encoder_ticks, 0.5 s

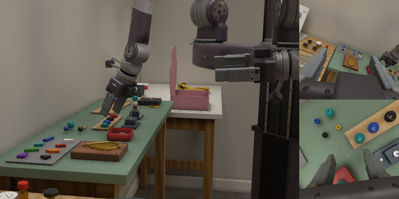R joints 2 18 67 87 -106 24 -15, 391 -285 978, 22 -40 -89, -88 -47 -1, 60. L joints 55 39 36 127 -92 -85 -10, 345 207 1160, 78 -63 -7, -60 -77 21, 94. Torso joints 887. Base. Camera 982 945 1245, -51 -84 -17, -86 52 1
2065,2249,2815,3039,845,2324,1873,60,2672,2492,2459,3493,1003,1082,1932,94,887,0,0,2048

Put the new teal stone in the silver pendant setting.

2175,2360,2695,3025,1013,2342,1811,60,2672,2492,2459,3493,1003,1082,1932,94,887,0,0,2048
